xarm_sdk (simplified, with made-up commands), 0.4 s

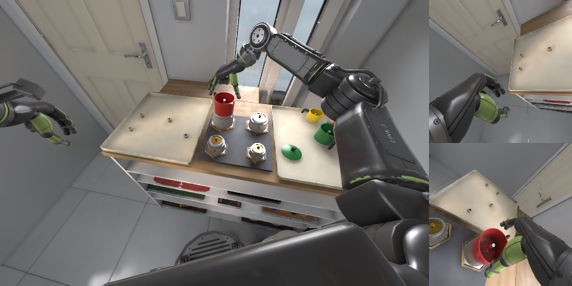R 611 -166 173, -1 0 -100, 48 88 0, 96, tips 15 -12 123, 23 106 124, 6 107 126, -10 41 66, -22 39 60. L 446 335 204, 1 -1 -100, -99 -17 -1, 31, tips 16 -24 124, 23 -69 125, 6 -70 125, -10 -40 66, -21 -39 59. Base. Camera 98 -15 500, 62 -13 -77, -20 -98 0
right.set_servo_cartesian([611.1, -165.6, 173.0, -179.8, -0.5, 151.1])
right.set_gripper_position(850)
right.move_thumb(15.0, -12.2, 122.9)
right.move_index(23.4, 106.1, 124.2)
right.move_middle(5.8, 106.6, 125.6)
right.move_ring(-10.3, 40.6, 66.4)
right.move_little(-21.7, 38.7, 59.7)
left.set_servo_cartesian([445.8, 334.6, 204.0, -179.7, -0.8, -80.4])
left.set_gripper_position(270)
left.move_thumb(15.5, -23.8, 124.0)
left.move_index(23.5, -69.0, 125.4)
left.move_middle(6.2, -69.6, 125.1)
left.move_ring(-9.7, -40.4, 65.7)
left.move_little(-20.9, -38.8, 59.4)
base.move(0.0, 0.0, 0.0)

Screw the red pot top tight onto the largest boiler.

right.set_servo_cartesian([610.9, -165.7, 146.8, -179.9, -0.6, 166.1])
right.move_thumb(15.0, -12.4, 123.4)
right.move_index(23.4, 106.1, 124.3)
right.move_middle(5.7, 106.8, 125.5)
right.move_little(-21.5, 38.6, 59.8)
left.set_servo_cartesian([445.9, 334.9, 203.8, -179.7, -0.8, -80.4])
left.set_gripper_position(269)
left.move_thumb(15.5, -23.9, 124.0)
left.move_index(23.5, -68.9, 125.4)
left.move_ring(-9.8, -40.0, 65.3)
left.move_little(-20.6, -38.8, 59.4)
base.move(0.0, -0.1, 0.0)
